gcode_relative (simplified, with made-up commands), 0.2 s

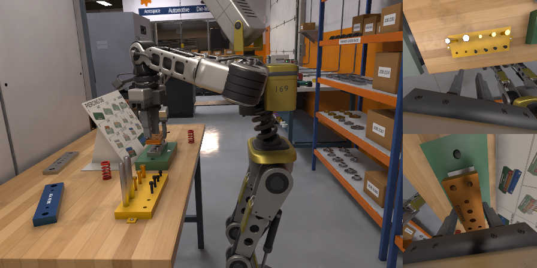R 418 -14 965, 2 -25 -97, 100 1 1, 56. L 336 385 1082, 0 0 -100, -35 -94 0, 28. Base. Camera 128 1194 1283, 8 -96 -25, -100 -8 -4

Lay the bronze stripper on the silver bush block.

T1 G91 G1 X-0.2 Y0.9 Z-4.8 A0.0 B0.0 C0.0 S45.8
